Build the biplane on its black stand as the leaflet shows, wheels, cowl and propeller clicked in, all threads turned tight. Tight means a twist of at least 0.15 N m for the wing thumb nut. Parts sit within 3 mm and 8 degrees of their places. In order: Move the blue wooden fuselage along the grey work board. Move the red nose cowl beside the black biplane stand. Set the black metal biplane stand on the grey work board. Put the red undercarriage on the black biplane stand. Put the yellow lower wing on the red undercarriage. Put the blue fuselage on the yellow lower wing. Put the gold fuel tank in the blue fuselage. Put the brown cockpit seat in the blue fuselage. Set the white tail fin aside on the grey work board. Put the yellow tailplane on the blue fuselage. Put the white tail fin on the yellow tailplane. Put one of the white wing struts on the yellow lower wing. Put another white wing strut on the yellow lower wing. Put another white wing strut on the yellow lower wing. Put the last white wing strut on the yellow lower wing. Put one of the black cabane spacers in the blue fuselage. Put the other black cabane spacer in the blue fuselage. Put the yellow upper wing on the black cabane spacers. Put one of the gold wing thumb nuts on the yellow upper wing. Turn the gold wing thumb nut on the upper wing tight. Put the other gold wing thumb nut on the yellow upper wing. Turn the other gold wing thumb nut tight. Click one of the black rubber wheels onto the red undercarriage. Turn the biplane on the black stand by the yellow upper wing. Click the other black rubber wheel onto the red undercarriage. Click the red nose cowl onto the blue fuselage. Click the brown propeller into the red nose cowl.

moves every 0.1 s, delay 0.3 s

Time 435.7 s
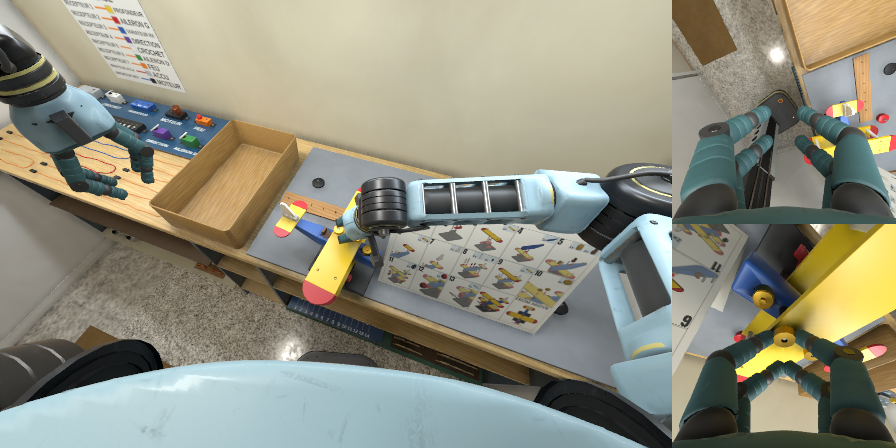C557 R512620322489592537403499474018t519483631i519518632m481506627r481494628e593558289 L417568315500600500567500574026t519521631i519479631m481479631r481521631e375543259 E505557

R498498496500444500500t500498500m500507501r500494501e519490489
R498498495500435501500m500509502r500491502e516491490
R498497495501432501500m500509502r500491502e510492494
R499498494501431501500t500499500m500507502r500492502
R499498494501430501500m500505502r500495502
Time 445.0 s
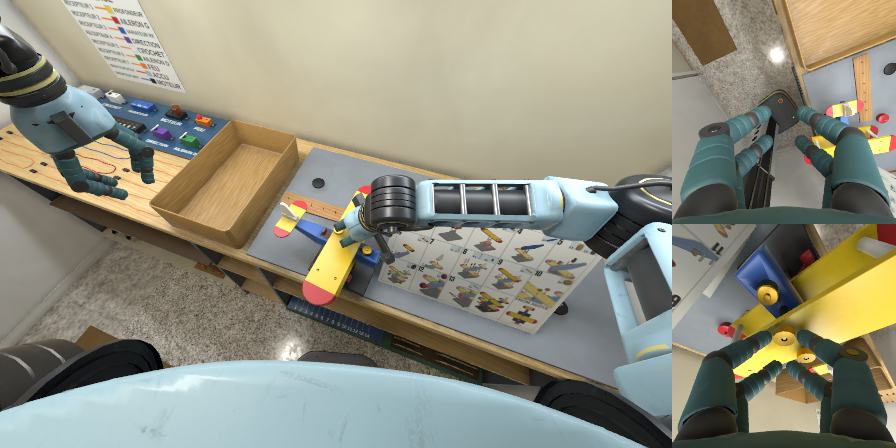C557 R511620321477592531420500440028t518478631i519523631m481513629r481487629e598558286 L417568315500600500567500574026t519521631i519479631m481479631r481521631e375543259 E505557

R499498494501430501500m500502501
R500498494500430501500
R502499493500430501500m500501500
R503499493500430500500
R504499493500430500500
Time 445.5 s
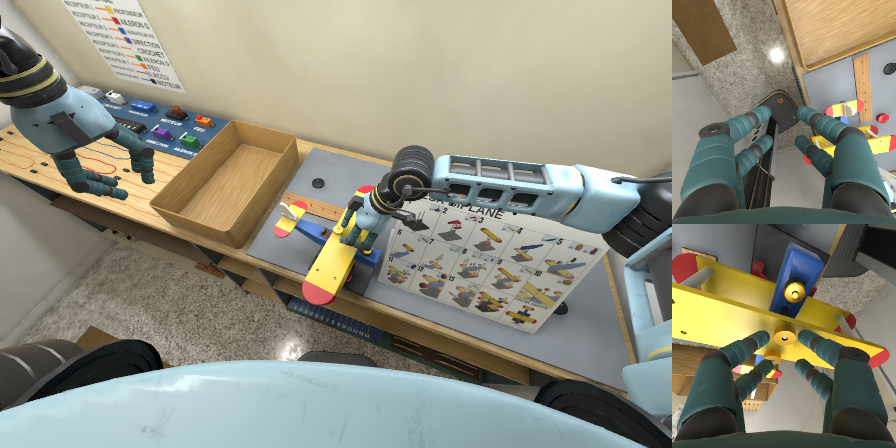C557 R509619318462592496511500401028t518478631i519522631m481521631r481479630e597558286 L417568315500600500567500574026t519521631i519479631m481479631r481521631e375543259 E505557

R505499495500430500500
R506499496500430500500
R506500497500431500500
R507499498501431500500
R507499500501431500500
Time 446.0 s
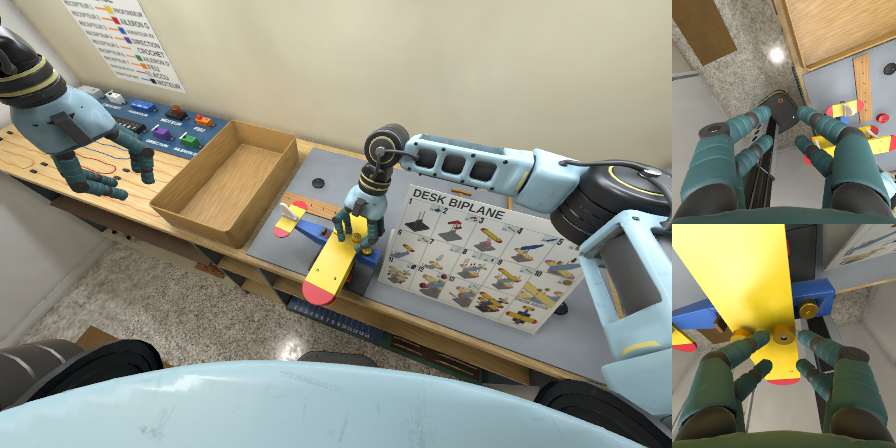C557 R511619315485592464592500461028t518478631i519522631m481522631r481479631e582559294 L417568315500600500567500574026t519521631i519479631m481479631r481521631e375543259 E505557

R507499501501430500500
R505499502500430499500e475487505
R505499503500430499500e484485503
R504500504500431499500e490486502
R503500504500431500500e498486501
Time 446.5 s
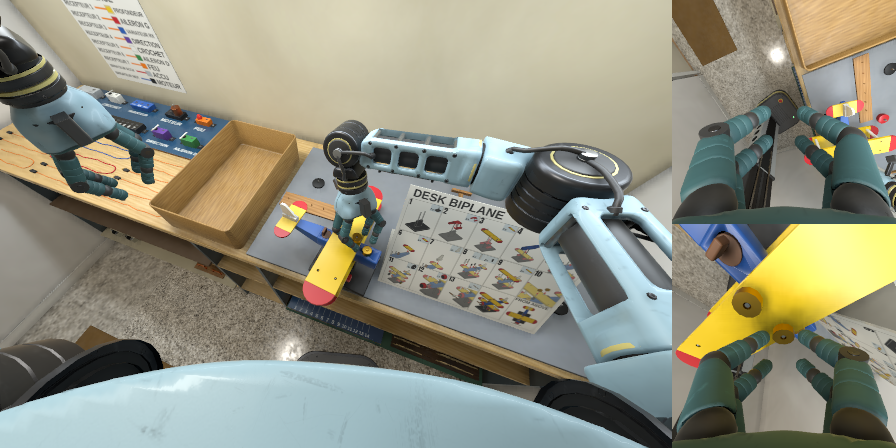C557 R515619316523592470579500562028t518478631i519522631m481522631r481479631e569555298 L417568315500600500567500574026t519521631i519479631m481479631r481521631e375543259 E505557

R501499505500431500500
R500499504500431500500
R499500504500431499500
R499501504500431499500
R497501503500431500500
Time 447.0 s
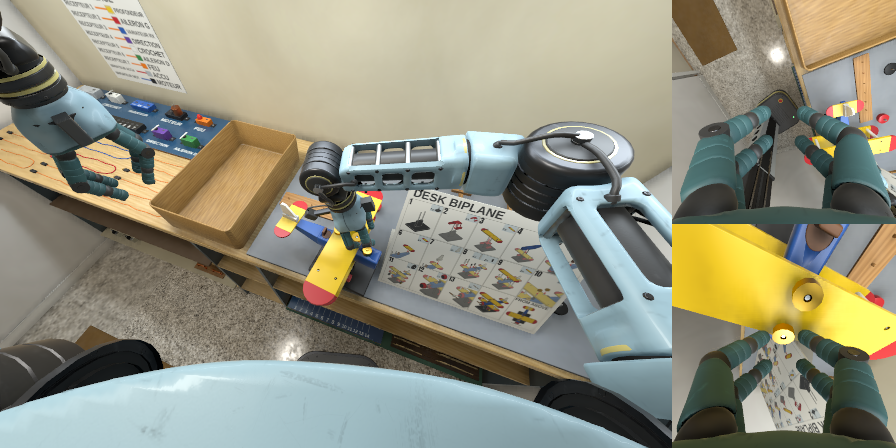C557 R516619319538592506485499599028t518478631i519522631m481522631r481479631e568549298 L417568315500600500567500574026t519521631i519479631m481479631r481521631e375543259 E505557

R497501502500433500500
R497501500500443500500
R498501499500456500500
R498500499500473500500
hold
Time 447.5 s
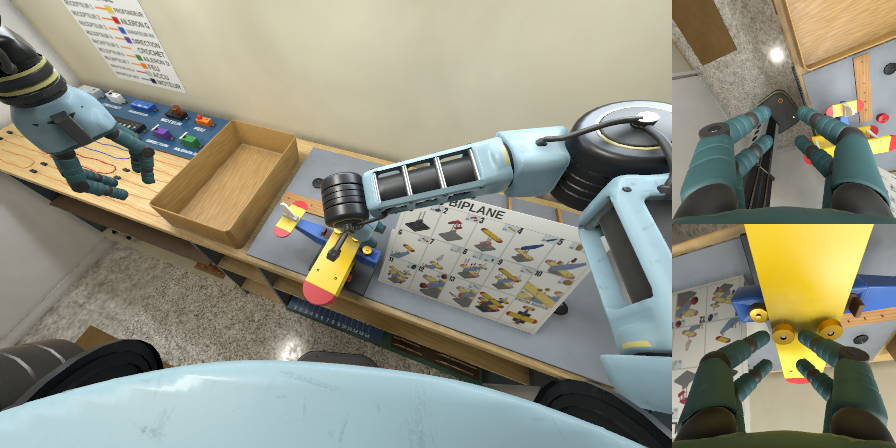C557 R514619322514592537407500536028t518478631i519522631m481522631r481479631e580543295 L417568315500600500567500574026t519521631i519479631m481479631r481521631e375543259 E505557

hold
hold
hold
R502500498500501500500t500504500i500494499m500495500r500504500
R502500498500502500500i500494499
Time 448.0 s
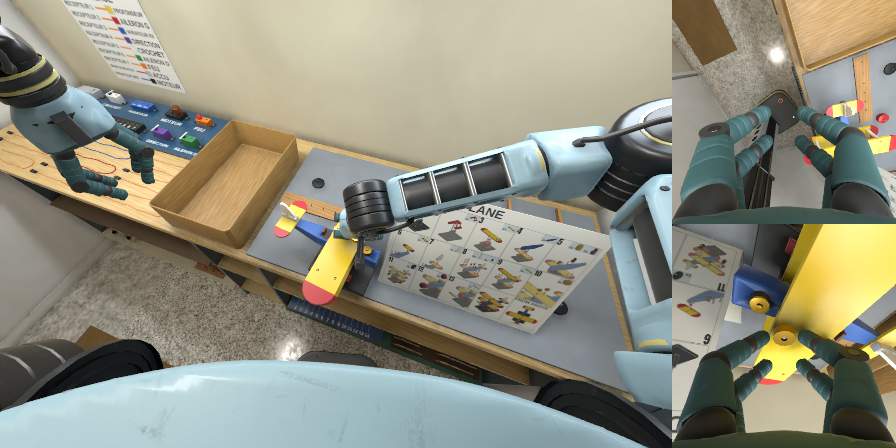C557 R513620322502592539400500505028t518478631i519522631m481522631r481479631e583542294 L417568315500600500567500574026t519521631i519479631m481479631r481521631e375543259 E505557

Rt500504500i500495500
R501499499500502500500t500504500i500501500m500495500r500504500
Rt500499500i500501500
R501499499500502500500t500503499i500494498m500496499r500504499
R501500499500506500500t500511496i500480493m500485493r500515494
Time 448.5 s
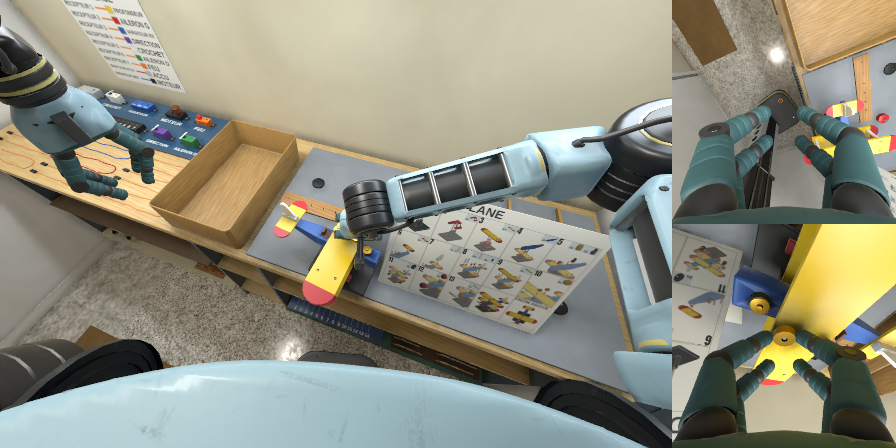C557 R513620322503592539400500507021t518481631i519519631m481517631r481482631e583542294 L417568315500600500567500574026t519521631i519479631m481479631r481521631e375543259 E505557

R502500498500512500500t500519492i500470486m500474486r500525487
R503499498500524500500t500521490i500468482m500474484r500526485
R504499498500536500500t500522490i500467482m500480488r500520488
R505499497500549500500
R505499495500558500500t500519492i500470485m500483491r500517491
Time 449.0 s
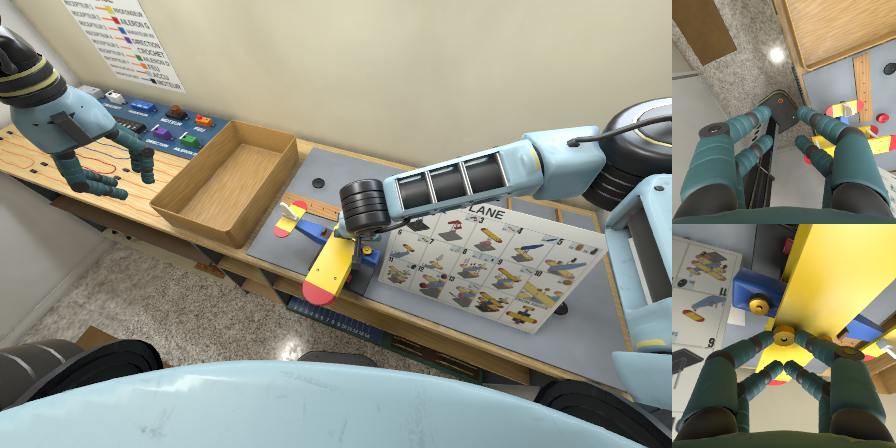C557 R513620322507592539401500517017t518484630i519517631m481505627r481494627e580542295 L417568315500600500567500574026t519521631i519479631m481479631r481521631e375543259 E505557

R504499495500563500500t500517493i500473487m500486492r500514492
R504499494501564500500t500519492i500470484m500483490r500517490
R503499494501565500500t500521491i500467482m500481488r500520488
R502499493500565500500i500468482
R500500493500565500500
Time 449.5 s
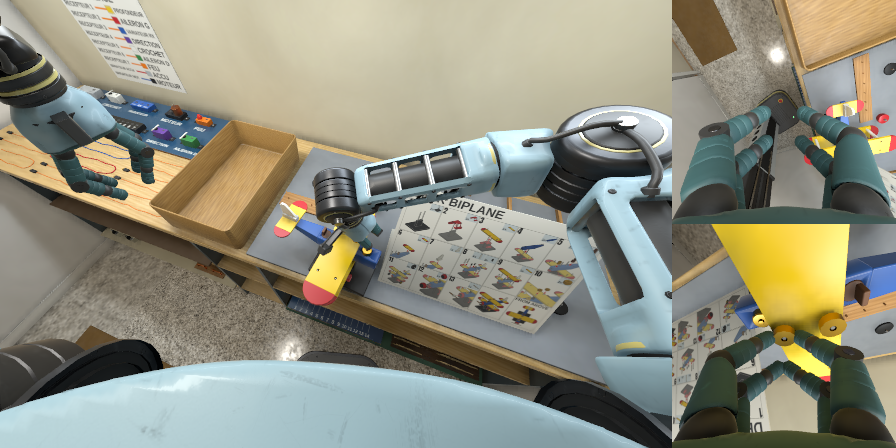C557 R515620320530592525436500577016t518484630i519517631m481504627r481494627e572546298 L417568315500600500567500574026t519521631i519479631m481479631r481521631e375543259 E505557

R500500493500565500500
R499499494501565500500
R498499495501564500500t501520491i500469483m500482489r500518489
R497499495501564500500
R497500496500563500500
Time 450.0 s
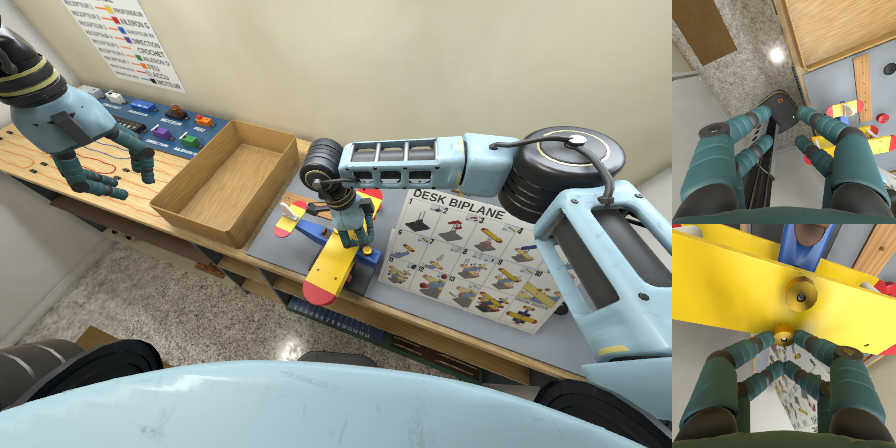C557 R516620317537592488529500596016t518484630i519516631m481504627r481494627e566553298 L417568315500600500567500574026t519521631i519479631m481479631r481521631e375543259 E505557

R497500497500554500500
R498499499500542500500t500517493i500473487m500486492r500515492
R499499499500525500500t500519492i500471485m500484490r500517491
Rt500520491i500470484m500482489r500518489
R501500499500494500500
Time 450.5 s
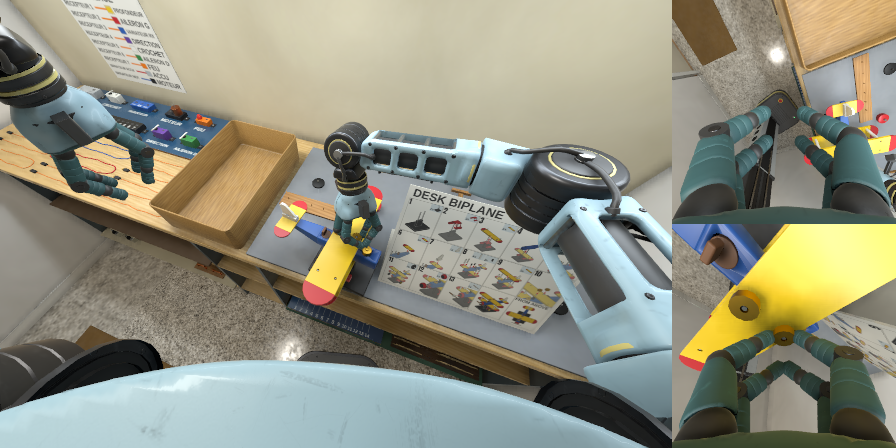C557 R513620315510592462597500525016t519484630i519516631m481504627r481494627e574558297 L417568315500600500567500574026t519521631i519479631m481479631r481521631e375543259 E505557

R502500498
hold
hold
hold
R501499499501505500500
